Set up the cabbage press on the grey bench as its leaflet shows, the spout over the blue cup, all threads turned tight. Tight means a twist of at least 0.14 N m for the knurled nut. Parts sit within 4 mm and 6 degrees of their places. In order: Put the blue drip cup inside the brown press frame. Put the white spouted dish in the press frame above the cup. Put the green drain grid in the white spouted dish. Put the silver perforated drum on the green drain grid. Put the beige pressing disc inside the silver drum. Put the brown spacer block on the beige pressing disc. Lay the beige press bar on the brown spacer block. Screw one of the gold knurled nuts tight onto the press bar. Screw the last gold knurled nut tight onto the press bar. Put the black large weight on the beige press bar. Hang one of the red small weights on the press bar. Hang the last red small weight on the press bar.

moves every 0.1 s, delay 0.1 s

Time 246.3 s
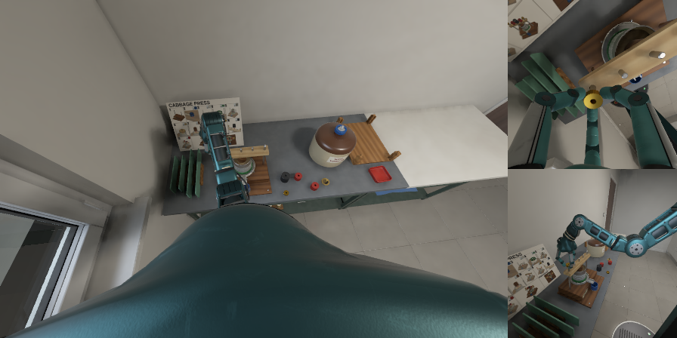C560 R451665377500600500568500427028t500478652i520511652m480511652e480627303

R500500501500442500500t500496500i502501499m496502500
R500500501500442501500
R500500500500442501500t500500501i502501501m501500500
R500500500499442500500t500503501i499499502m504498501
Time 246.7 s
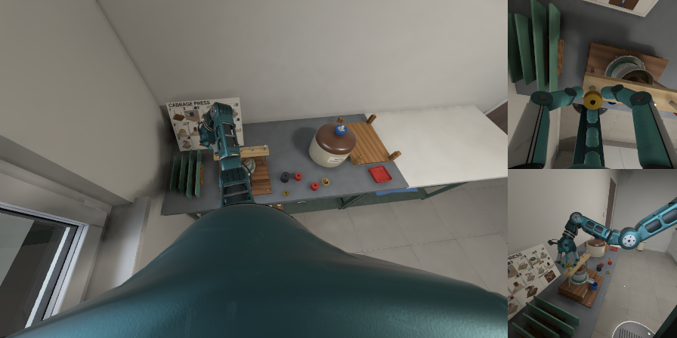C560 R451666376500600501600500500034t500475652i521512651m477513652e481618312

R500500501499443500500t500504500m504498500
R500499500499457501500t500505500i497498501m504497500
R500499500500477501500t500501499i499499499m502499499
R500500500500506500500t500505498i493496497m508495497
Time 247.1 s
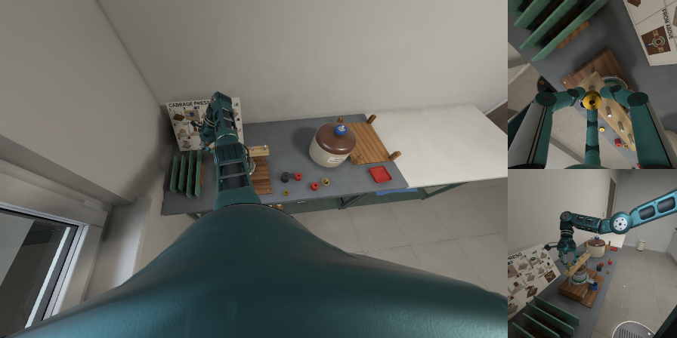C560 R451666376499600500582501557028t500479653i519511653m480512653e479604322

R500500501500534499500t500507496i491495495m512493494
R500500500500551500500t500505498i495497497m509495496
R500499500501557500500t500506497i494497497m510494495
R500499500501558500500t500507498i492496497m511494495
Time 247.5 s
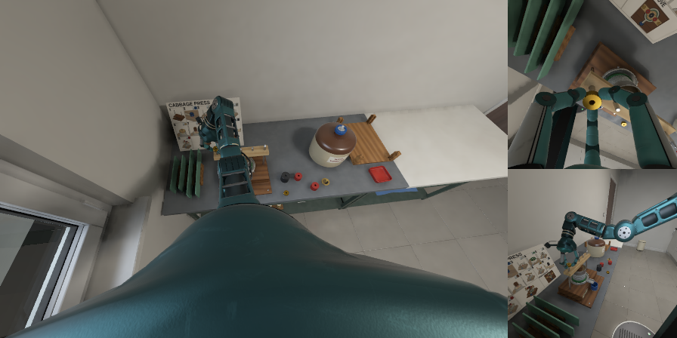C560 R451666377500600500600500500025t500480652i517510651m481511652e481617313

R499499500500558500500t500509497i491495496m513493494
R499499499500557500500t500509496i489494495m514492493
R499500499501557500500t500510495i488493494m515491492
R499499500501545500500t500505498i494497497m507496497
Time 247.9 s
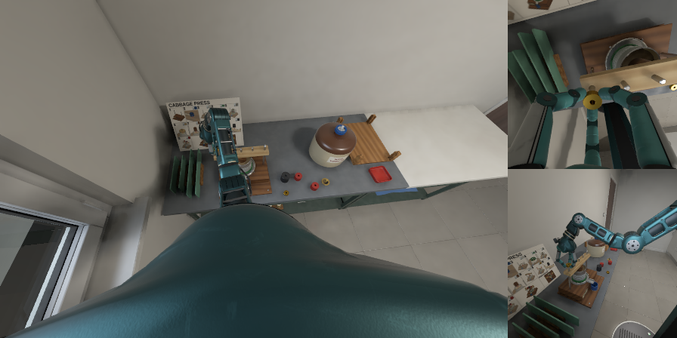C560 R451666376500600500568500427024t500481652i517510651m481511652e480627302

R499499500501526500500t500499500i501500500m499500500
R499500500500497500500m499501500
R499500500500467499500t500498500i501501500m499501500
R500500500499448499500t500497500i501501500m498501500
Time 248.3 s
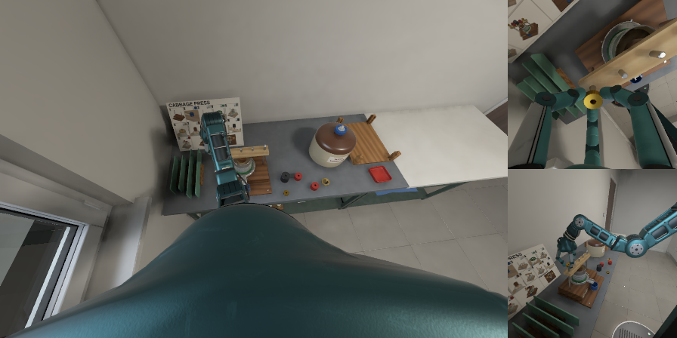C560 R451665377500600501566500425028t500479652i520511652m480512653e480627302

R500500500499442500500t500496500i502501500m497502500
R500500500499442501500t500495500i504502500m496502500
R500500500500442501500t500498501i501501501m500500499
R500500500500443501500t500504501i497498501m505497500
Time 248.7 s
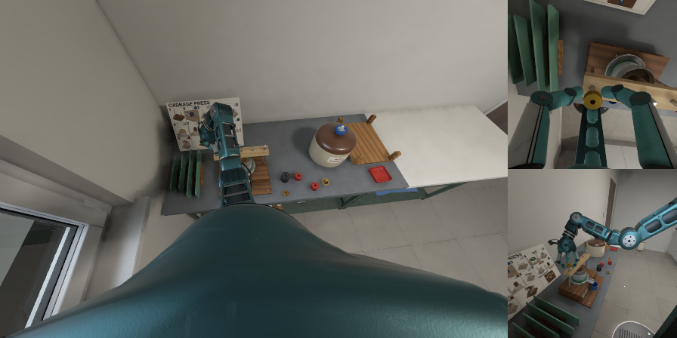C560 R450666376500600500599500487036t500474652i522513652m477513653e481621309

R500500501500444500500t500504500m504497500
R500499500499455500500t500506500i495497500m504498500
R499499500499473501500t500502499i497498499m502499499
R500500500500489501500t500506497i492496496m508495496
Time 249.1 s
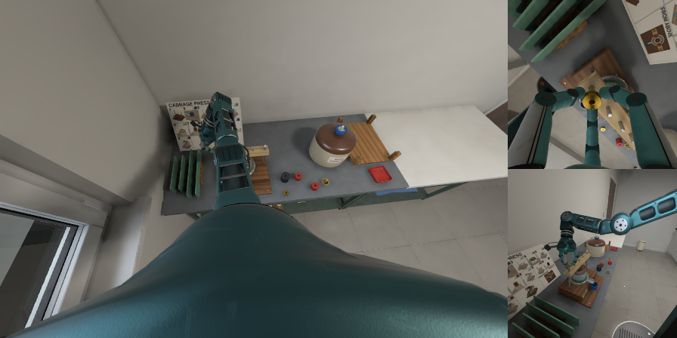C560 R450666376500600500583501556027t500479653i518510653m480512653e479604322

R501500500500497500500t500508496i489494494m512493494
Rm512493494
R500499500
Ri491495495
